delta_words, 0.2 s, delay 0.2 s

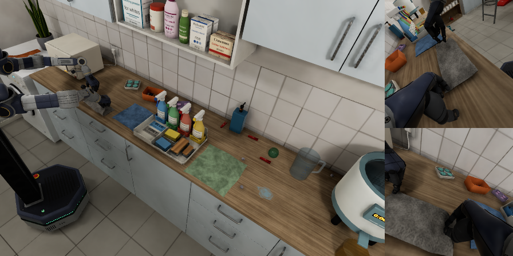R -562 1148 1363, -16 97 17, 69 -1 72, 0, tips 13 39 124, 16 54 125, 7 45 63, -10 43 56, -22 42 51. L -711 1177 1552, -18 98 -5, -81 -12 57, 33, tips 15 -14 125, 16 -79 125, 7 -43 74, -10 -40 66, -21 -39 60. Base. Camera 1197, 5 70 72, 100 -7 0

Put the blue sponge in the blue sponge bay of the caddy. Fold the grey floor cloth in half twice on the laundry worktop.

R right 0t503514495i503487495m500500501r500500500l500500500 L left 1 down 2 tipaway 0 close 1t500500500i499500500m500500500r500501500l500500500 B500500500
